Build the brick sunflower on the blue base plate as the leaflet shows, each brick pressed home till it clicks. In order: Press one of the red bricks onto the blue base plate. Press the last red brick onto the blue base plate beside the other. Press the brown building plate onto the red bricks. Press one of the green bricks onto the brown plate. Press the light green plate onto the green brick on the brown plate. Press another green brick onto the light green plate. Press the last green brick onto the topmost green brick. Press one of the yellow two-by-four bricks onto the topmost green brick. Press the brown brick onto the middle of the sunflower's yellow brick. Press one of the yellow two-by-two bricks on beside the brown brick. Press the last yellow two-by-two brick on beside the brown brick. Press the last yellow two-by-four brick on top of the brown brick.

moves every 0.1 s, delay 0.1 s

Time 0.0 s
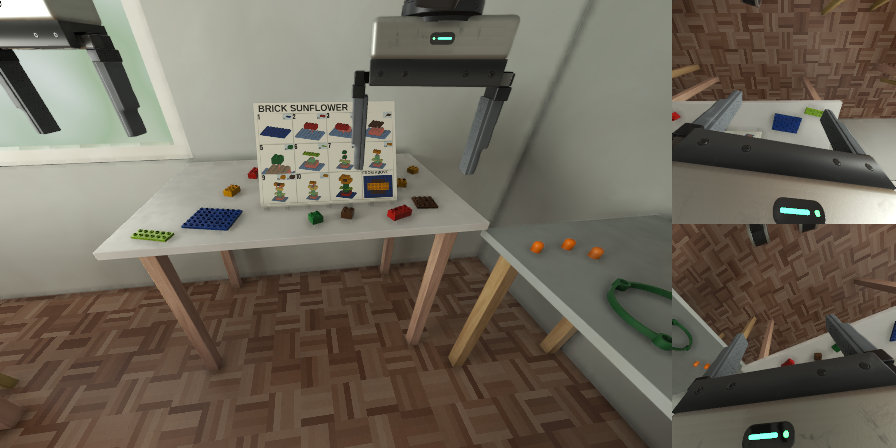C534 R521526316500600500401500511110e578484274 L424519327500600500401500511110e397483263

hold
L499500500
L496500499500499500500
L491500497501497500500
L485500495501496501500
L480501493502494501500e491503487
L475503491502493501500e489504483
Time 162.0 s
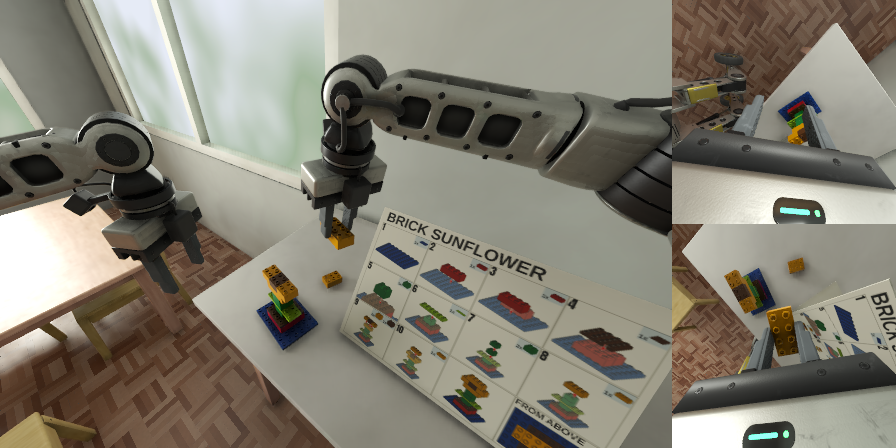C534 R497562334490598518586500551030e570518296 L436575321500600500516500599055e381530275

R455526507500490501500
R460526506501492500500
R476517503501495500500
R492506501
hold
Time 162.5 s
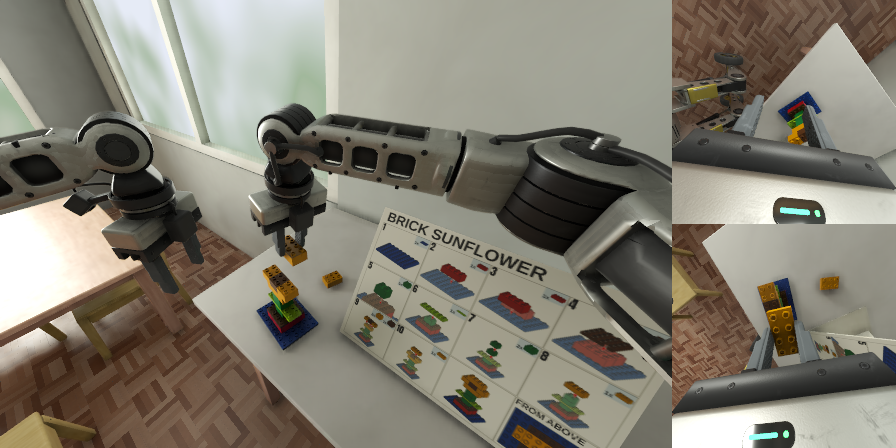C534 R478574337487598516578500563030e550525298 L436575321500600500516500599055e381530275

hold
R488514502500499500500
R478529504500497500500
R479533503
R487527502
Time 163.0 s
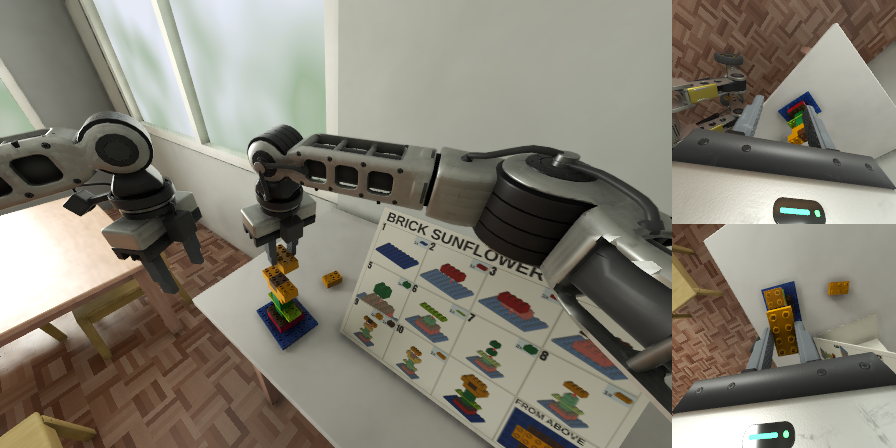C534 R472582338487598516576500565030e545528298 L436575321500600500516500599055e381530275

R493519501500499500500
R497512501
R499508500
R500505500
R500503500
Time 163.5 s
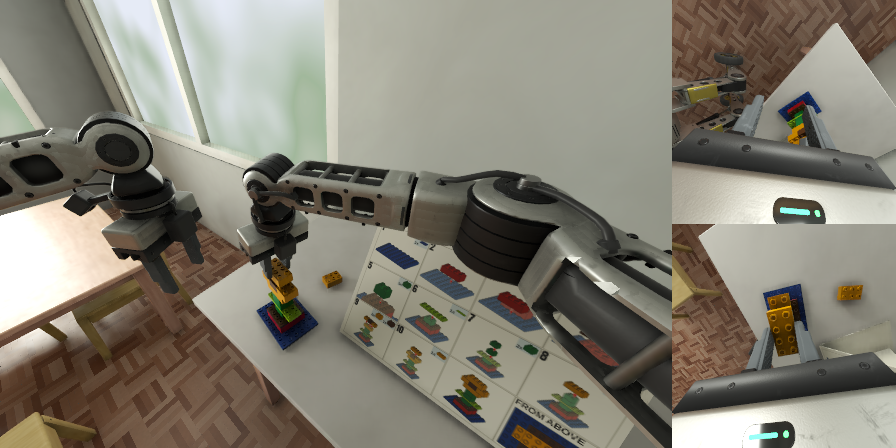C534 R469590338487598516576500565030e541534298 L436575321500600500516500599055e381530275

R500502500
hold
hold
hold
R500504500
R500508501
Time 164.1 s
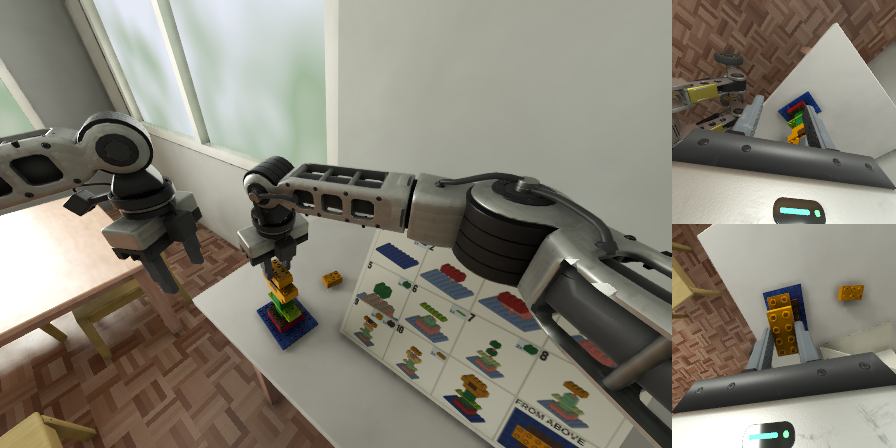C534 R469591338487598516576500565030e541534298 L436575321500600500516500599055e381530275

R499512501
R499514500
R499514500
R499517501
hold
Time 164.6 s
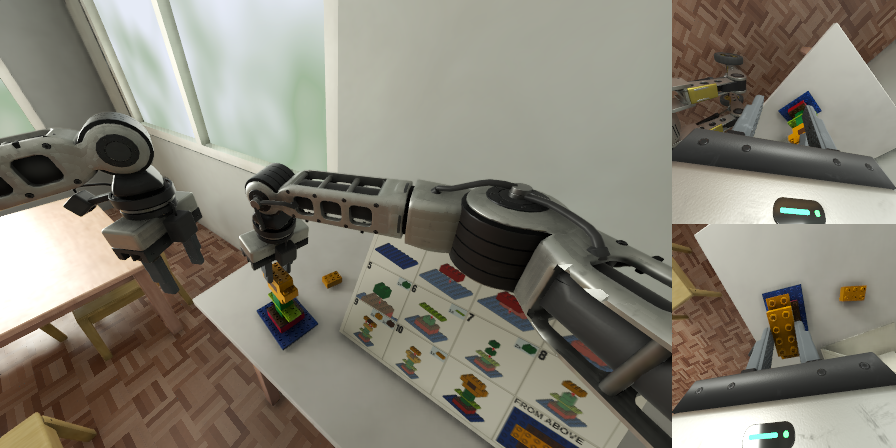C534 R469593339486598516576500565030e540536298 L436575321500600501516499599055e381530276

R500516500
R500510500
R500504499
R500502499
hold
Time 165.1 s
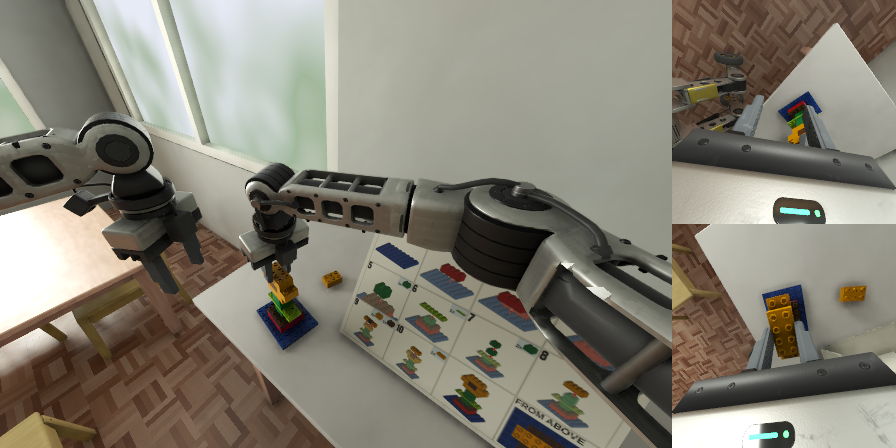C534 R469593338486598516576500565030e541535298 L436575321500600500516500599055e381530275

hold
hold
R500502499499500500535
hold
hold
hold
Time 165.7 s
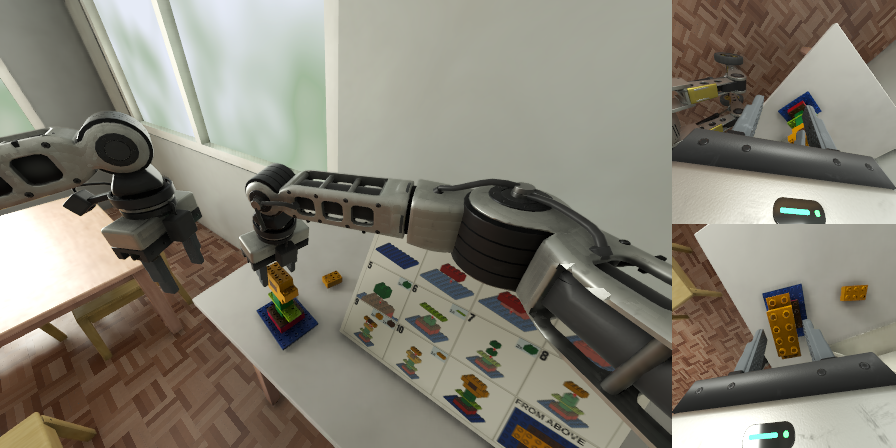C534 R469593338486598516576500565065e541536297 L436575321500600500516500599055e381530275

R500499500
hold
R500497500
R500488500
R502479499
R507471492
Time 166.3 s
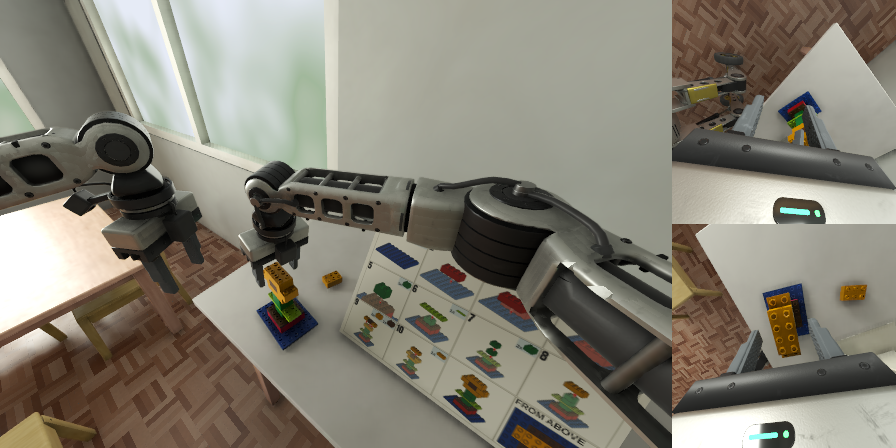C534 R469590338486598516576500565065e541533298 L436575321500600500516500599055e381530275

R512468483
R519472474
R524480469
R523487470
R520491473
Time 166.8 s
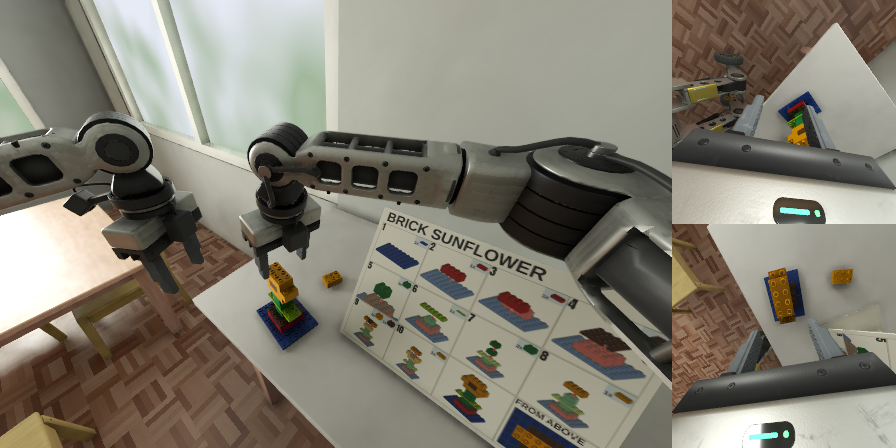C534 R478576327486598516576500565065e556525298 L436575321500600500516500599055e381530275

R515493479
R511495485
R505497492
R502499498
hold
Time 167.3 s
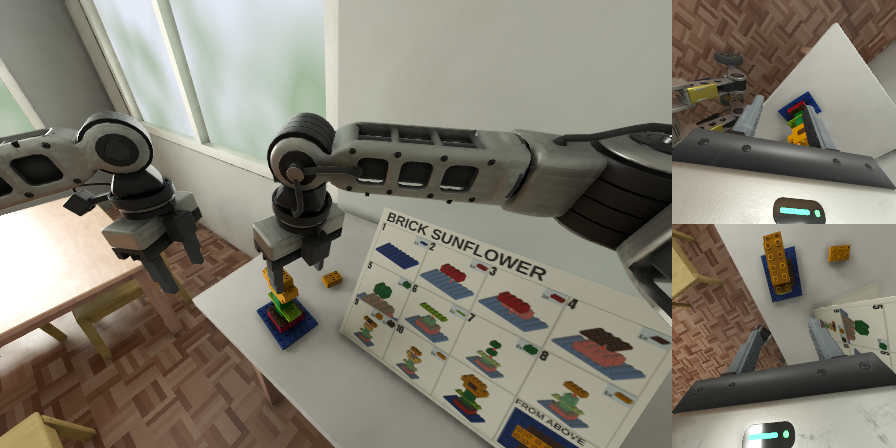C534 R484573318486598516576500565065e563523298 L436575321500600500516500599055e381530275

hold
hold
hold
hold
hold
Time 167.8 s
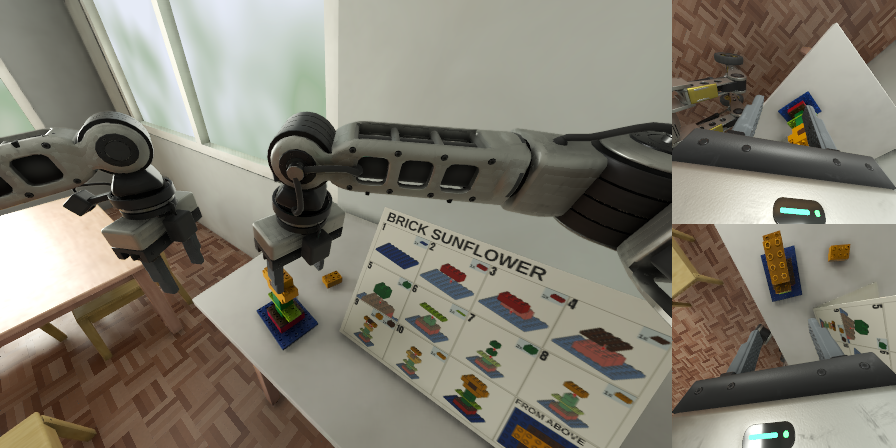C534 R484573318486598515576500565065e563523298 L436575321500600500516500599055e381530275

hold
hold
hold
hold
hold
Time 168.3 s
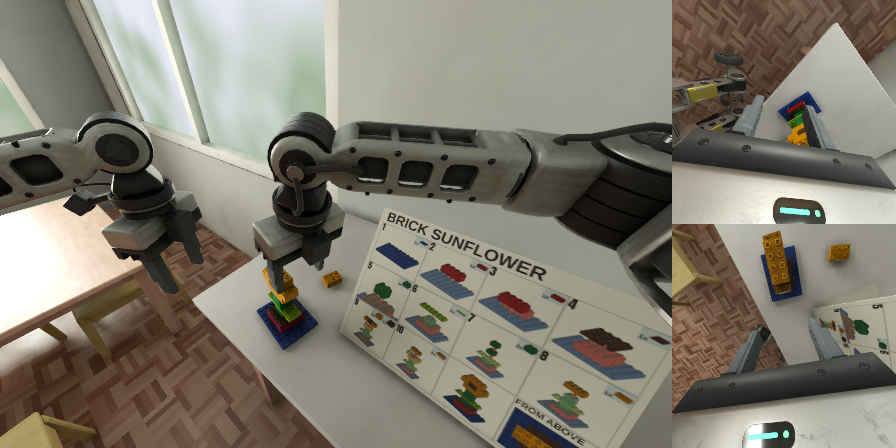C534 R484573318486598515576500565065e563524298 L436575321500600500516500599055e381530275

done
